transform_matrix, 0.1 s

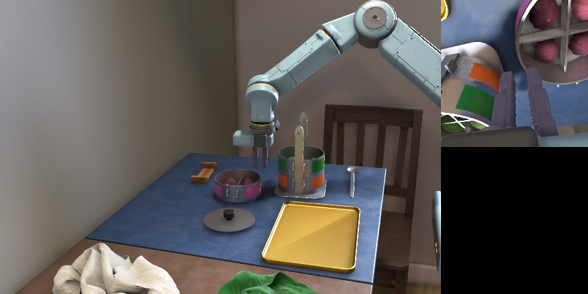R 627 -5 97, 1 0 -100, 99 11 1, 12. Camera 290 1201 566, 34 -89 -32, -94 -34 -4
matrix: -0.106 0.994 0.013 0.627 0.994 0.106 0.000 -0.005 -0.002 0.012 -1.000 0.097; gripper: 0.012

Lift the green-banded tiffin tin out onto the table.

matrix: -0.105 0.994 0.011 0.617 0.994 0.105 0.000 -0.028 -0.001 0.011 -1.000 0.134; gripper: 0.015
